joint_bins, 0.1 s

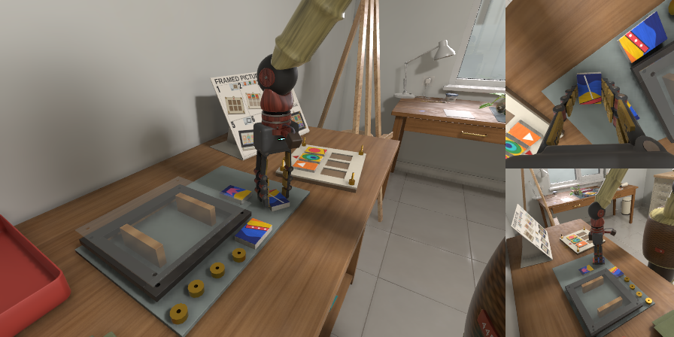R joints 21 25 33 85 0 37 30, 585 -210 877, 0 0 -100, 78 63 0, 49. Torso joints 249. Base. Camera 490 336 1218, 24 -86 -44, -97 -26 -1

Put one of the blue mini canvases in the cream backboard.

128 124 126 129 128 132 128 86 128 128 128 128
